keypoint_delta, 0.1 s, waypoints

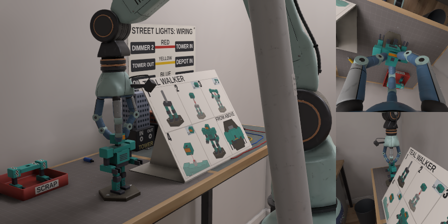R -122 220 942, 3 100 -3, -76 1 -65, 25, tips 0 -19 145, 19 11 146, -18 10 145. Base. Camera 370, 0 17 98, 100 1 0

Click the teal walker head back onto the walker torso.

R500505499489500492511500512t500515493i481488489m517490490 B500500500
